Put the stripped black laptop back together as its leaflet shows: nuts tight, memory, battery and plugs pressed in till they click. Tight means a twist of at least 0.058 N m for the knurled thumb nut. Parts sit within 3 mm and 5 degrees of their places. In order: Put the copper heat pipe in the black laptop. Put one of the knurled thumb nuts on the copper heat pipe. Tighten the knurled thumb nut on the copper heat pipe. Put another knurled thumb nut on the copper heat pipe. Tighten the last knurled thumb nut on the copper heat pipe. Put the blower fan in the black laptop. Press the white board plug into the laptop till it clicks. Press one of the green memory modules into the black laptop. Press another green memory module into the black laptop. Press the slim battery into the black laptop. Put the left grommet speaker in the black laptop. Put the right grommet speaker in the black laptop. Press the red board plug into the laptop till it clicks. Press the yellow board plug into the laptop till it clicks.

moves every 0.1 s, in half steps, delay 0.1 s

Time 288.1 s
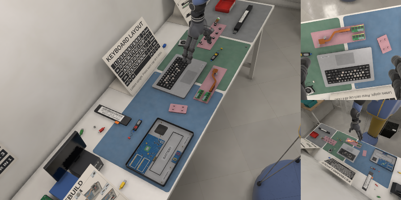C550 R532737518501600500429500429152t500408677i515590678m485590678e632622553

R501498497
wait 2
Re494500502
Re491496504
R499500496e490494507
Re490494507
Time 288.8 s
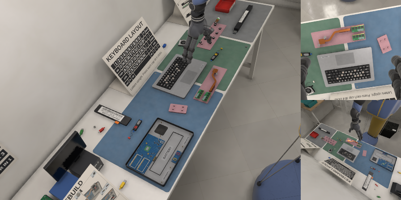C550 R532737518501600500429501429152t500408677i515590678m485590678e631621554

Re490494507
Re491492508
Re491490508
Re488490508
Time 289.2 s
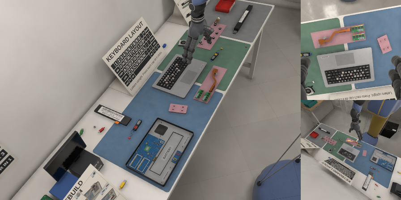C550 R532738518501600500429501429152t500408677i515590678m485590678e630618555

Re488490508
Re488488508
Re488488508
R501498497e488488508
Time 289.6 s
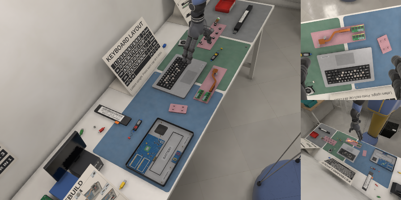C550 R532737518501600500429501429152t500408677i515590678m485590678e627614556

Re488488508
Re490486507
Re489488505
Re489490505
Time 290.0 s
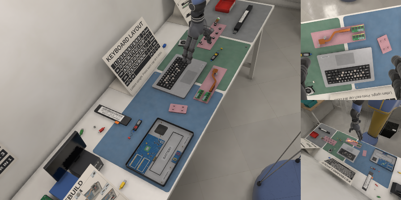C550 R532738518501600500429501429152t500408677i515590678m485590678e625610557

Re492492506
Re493494505
R501496497e492496503
Re494496502
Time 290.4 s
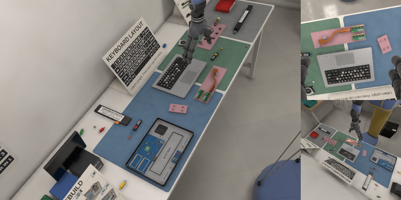C550 R532738518501600500429501429152t500408677i515590678m485590678e624608558

hold
Re497502502
hold
hold
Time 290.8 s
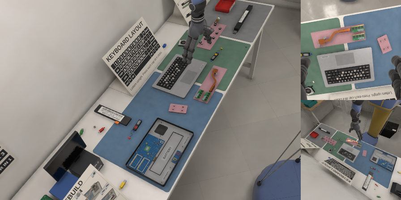C550 R532737518501600500429501429152t500408677i515590678m485590678e623607558

hold
hold
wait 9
Rt500498498i500500499m500500499
Rt500500499i500491502m500491502
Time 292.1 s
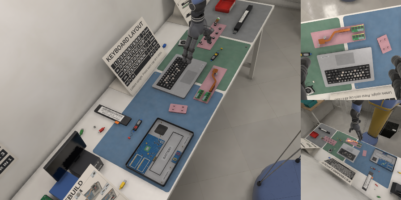C550 R532737518501600500429500429152t500408676i515590678m485590678e623607558

Rt500522507i500478506m500478506
Rt500527509i500478506m500478506
Rt500527508i500478505m500478505
Rt500528505i500478503m500478503
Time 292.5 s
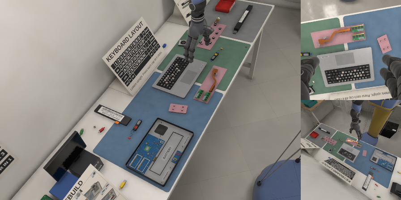C550 R532737518501600500429500429113t500432684i515567684m485567684e623607558

Rt500528503i500478502m500478502
Rt500523501i500478500m500478500
Rt500516499i500478499m500478499
Rt500511498i500478498m500478498
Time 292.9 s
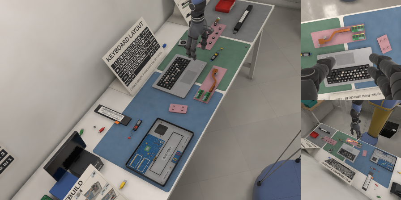C550 R532737518501600500429500429057t500461687i515541685m485541685e623607558

Rt500511497i500480497m500480497
Rt500511496i500485496m500485496
Rt500511495i500490496m500490496
Rt500510495i500493496m500493496
